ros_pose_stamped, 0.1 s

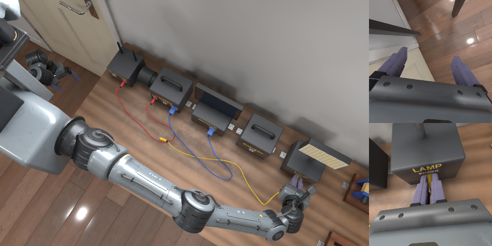R 332 -877 937, 77 -1 -64, -1 -100 0, 11. L 253 206 777, 4 -33 -94, -79 57 -23, 94. Base. Camera 20 -575 2110, 24 15 -96, 50 -87 -1
right_pose: {position: {x: 0.3319, y: -0.8775, z: 0.9374}, orientation: {x: 0.906, y: -0.003, z: 0.423, w: 0.002}}
right_gripper: {position: 0.0106}
left_pose: {position: {x: 0.2534, y: 0.2057, z: 0.7771}, orientation: {x: 0.436, y: -0.884, z: 0.157, w: 0.055}}
left_gripper: {position: 0.0940}
base: {forward: 0.0000, left: 0.0000, turn_left: 0.000}

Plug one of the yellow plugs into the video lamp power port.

right_pose: {position: {x: 0.3291, y: -0.8768, z: 0.9364}, orientation: {x: 0.908, y: -0.003, z: 0.419, w: 0.000}}
right_gripper: {position: 0.0256}
left_pose: {position: {x: 0.2526, y: 0.2062, z: 0.7771}, orientation: {x: 0.436, y: -0.884, z: 0.157, w: 0.055}}
